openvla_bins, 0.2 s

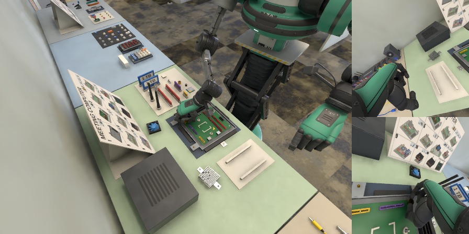R 47 26 851, 5 63 78, -100 2 5, 5, tips 16 33 106, 18 60 108, 7 46 63, -10 43 55, -22 42 50. L 361 74 540, 4 61 79, 74 -55 39, 24, tips 17 -20 107, 16 -74 108, 6 -44 74, -10 -40 66, -21 -39 59. Base. Camera 703, -5 -61 -79

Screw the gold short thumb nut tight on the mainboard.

128 128 128 128 128 129 0 127 125 130 127 131 130 128 128 128 128 128 128 128 128 128 128 128 128 128 128 128 65 128 128 128 128 128 128 128 128 128 128 128 128 128 128 128 128 128 128
